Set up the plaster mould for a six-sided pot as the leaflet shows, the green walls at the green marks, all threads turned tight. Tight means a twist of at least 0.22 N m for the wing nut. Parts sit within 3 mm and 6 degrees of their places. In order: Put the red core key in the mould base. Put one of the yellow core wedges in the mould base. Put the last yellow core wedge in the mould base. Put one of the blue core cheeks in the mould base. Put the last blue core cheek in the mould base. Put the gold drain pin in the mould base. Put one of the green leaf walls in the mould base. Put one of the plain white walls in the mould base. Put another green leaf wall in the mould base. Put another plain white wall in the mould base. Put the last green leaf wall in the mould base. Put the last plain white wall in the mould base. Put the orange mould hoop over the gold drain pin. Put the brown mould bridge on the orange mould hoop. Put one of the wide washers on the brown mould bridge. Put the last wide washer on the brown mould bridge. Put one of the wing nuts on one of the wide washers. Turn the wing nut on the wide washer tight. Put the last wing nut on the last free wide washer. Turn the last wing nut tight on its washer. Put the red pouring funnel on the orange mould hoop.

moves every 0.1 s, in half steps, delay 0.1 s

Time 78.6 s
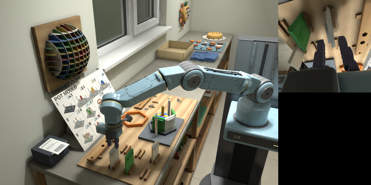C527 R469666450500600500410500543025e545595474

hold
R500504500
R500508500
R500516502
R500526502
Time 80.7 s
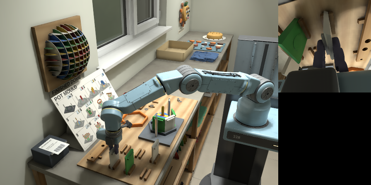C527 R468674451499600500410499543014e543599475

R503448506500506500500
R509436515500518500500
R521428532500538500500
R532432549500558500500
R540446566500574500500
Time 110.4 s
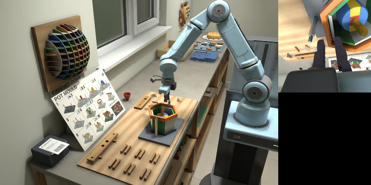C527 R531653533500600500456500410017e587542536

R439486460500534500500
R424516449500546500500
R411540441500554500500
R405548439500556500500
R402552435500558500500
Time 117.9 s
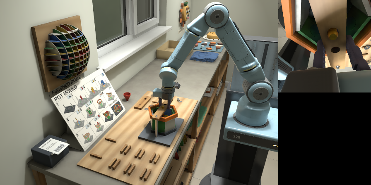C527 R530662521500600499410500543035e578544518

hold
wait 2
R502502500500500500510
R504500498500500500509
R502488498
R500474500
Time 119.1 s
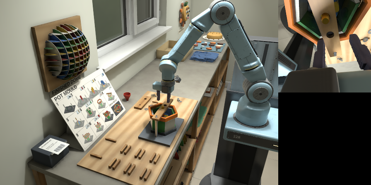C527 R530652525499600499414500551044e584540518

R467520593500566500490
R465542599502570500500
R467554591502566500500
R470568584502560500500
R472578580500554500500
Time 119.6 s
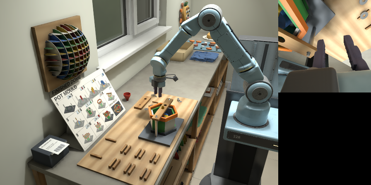C527 R521659549500600500458500591034e573549525

R473584574500552500500
R473586572502550500500
R478576562502544502500
R481560550502536502500
R489542535500526500500
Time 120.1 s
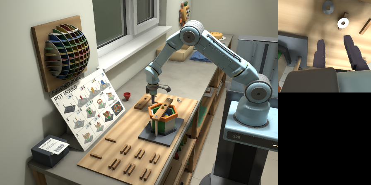C527 R513680569500600500504500600034e557568536

R492528521500516500500
R497512512
hold
R498500498500500500500
hold
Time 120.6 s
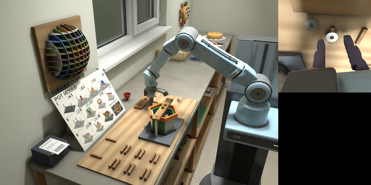C527 R511687574499600500518500598034e554575539

hold
R500502500
R500506500
R502512500
R502516502
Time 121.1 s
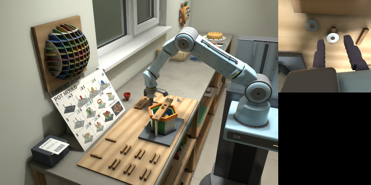C527 R511688574500600500518500598034e553576539

R502514502
R500508502
R500504502
hold
R500500500
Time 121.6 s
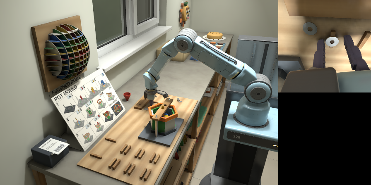C527 R512691575500600500518500598034e553578540

R500498500500500500466
R500500500
hold
hold
hold
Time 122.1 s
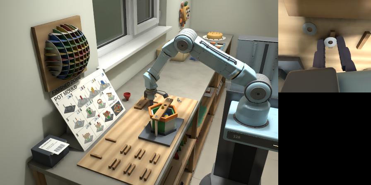C527 R512691575500600500518500598022e553578540

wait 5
R500502498
hold
hold
hold
R500488496500502500500
R505472492
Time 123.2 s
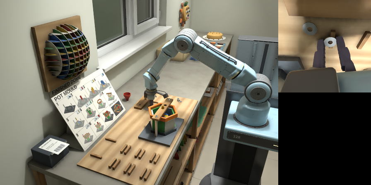C527 R512691575500600500518500598021e553577540

R512450481500502500500
R519432466500504500500
R529416448500508500500
R536408435500508500500
R541406428500510500500
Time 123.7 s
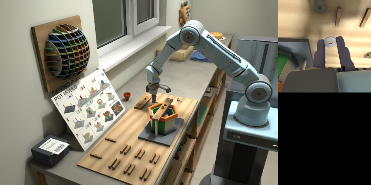C527 R516676567499600500522500598021e559564532

R541412426500510498500
R543424424498510498500
R544444422498510498500
R541474429500510498500
R534500439500508500500
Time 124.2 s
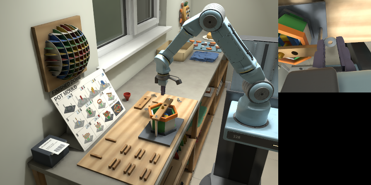C527 R527654547499600500531500595021e576545516

R522514458
R514514475498502500500
R507510489
hold
hold
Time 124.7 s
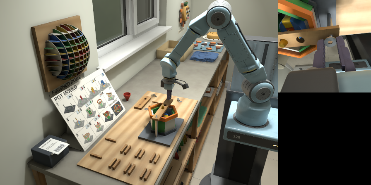C527 R533656537499600500535500594021e579542511

hold
R500502502
R500504504
R500508504
R502510502
R502512502
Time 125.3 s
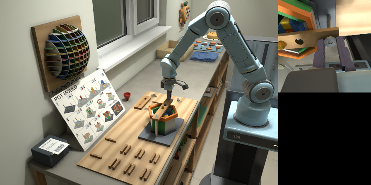C527 R533657538500600500535500594021e579543511

R500512500
R498508500
hold
hold
R498502498498500500511
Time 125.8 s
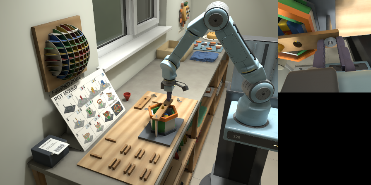C527 R533659538500600500535500594021e577544511

R498498496
R498488498
R498476502
R489470511500496500500
R476476524500490500500
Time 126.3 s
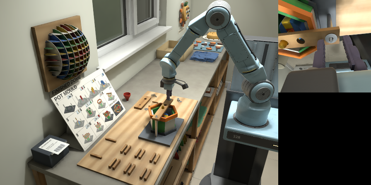C527 R533655538500600499534501594032e579543511

R458502544500482500500
R444532561500476500500
R435560570500472500500
R433578568502472500500
R436592566502472500500
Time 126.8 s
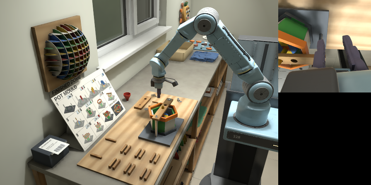C527 R519662552500600500515500599032e570551520

R440598561500474502500
R451592554500478502500
R460582544502482502500
R471560527502488502500
R483538514500494502500
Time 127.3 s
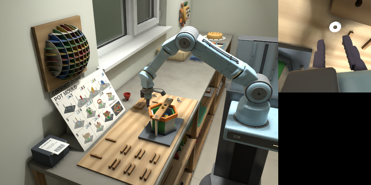C527 R505686566500600500494500600032e553574535

R493516507
hold
hold
R498500498
hold
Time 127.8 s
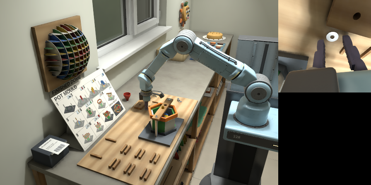C527 R504689567499600500493500600032e551578537

R500504500
R500506500500498500500
R500512502
R500514502
R500512502
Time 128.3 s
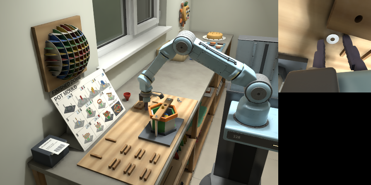C527 R504691568499600500492500600032e551579538

R500508502
hold
hold
R500502500500500500468
hold
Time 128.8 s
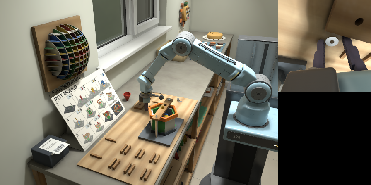C527 R504692568499600500492500600032e550580538

hold
hold
hold
hold
hold
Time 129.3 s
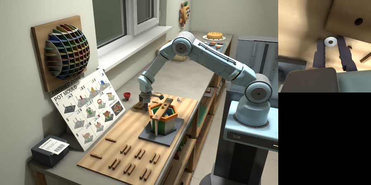C527 R504692568499600500492500600023e550580538

hold
R500490498
R501474494500498500500
R504450480500490500500
R507434465500480500500
R512424441500468500500
R513420421500458498500
